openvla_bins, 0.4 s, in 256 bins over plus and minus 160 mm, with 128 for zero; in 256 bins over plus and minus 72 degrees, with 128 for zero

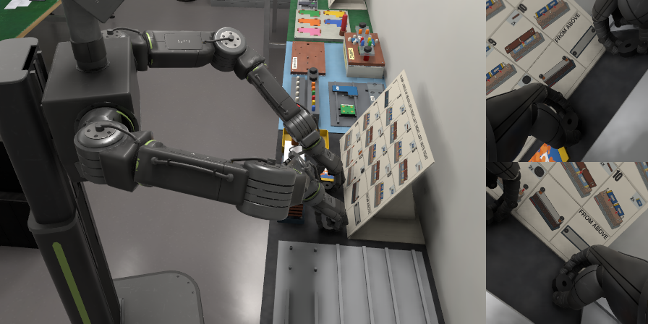R 222 163 1202, 1 78 63, 99 6 -9, 25, tips 13 19 105, 21 57 106, 5 58 106, -8 34 55, -18 33 50. L 239 67 1320, 1 77 63, -93 -22 28, 25, tips 12 -19 105, 20 -57 106, 5 -57 106, -8 -34 55, -18 -33 50. Base. Camera 899, -1 -78 -63

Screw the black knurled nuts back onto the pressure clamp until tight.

127 110 113 128 128 128 30 129 136 125 127 125 127 128 126 126 128 128 127 128 128 127 128 111 114 128 128 128 30 129 119 125 127 130 127 128 130 127 128 128 126 129 128 126 128 128 128
